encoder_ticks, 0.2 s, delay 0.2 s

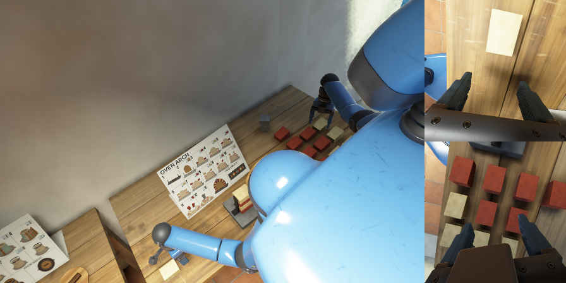R joints 18 43 46 8 -101 -143, 608 -354 179, -15 20 -97, 81 59 0, 78. L joints 50 8 87 1 -96 -127, 344 524 96, 1 -3 -100, 98 22 0, 78. Torso joints 815. Base. Camera -120 369 1194, 66 -14 -74, -38 -91 -16
2253,2533,2577,2142,901,417,78,2619,2144,3037,2062,951,598,78,815,0,0,2048

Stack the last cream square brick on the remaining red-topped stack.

2254,2533,2575,2142,902,416,78,2678,2214,2904,2047,1030,521,78,815,0,0,2048
